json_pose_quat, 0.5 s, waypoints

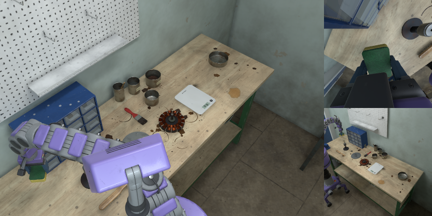R 622 235 1121, 2 1 -100, -58 -82 -2, 65. Base. Camera -255 284 2323, 49 -44 -75, -67 -74 1
{"arm": {"position": [0.622, 0.235, 1.121], "rotation": [0.008, -0.953, 0.302, -0.007], "gripper": 0.065}, "base": [0.000, 0.000, 0.000]}

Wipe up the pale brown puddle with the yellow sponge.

{"arm": {"position": [0.533, 0.193, 1.144], "rotation": [0.005, -0.991, 0.132, -0.004], "gripper": 0.043}}
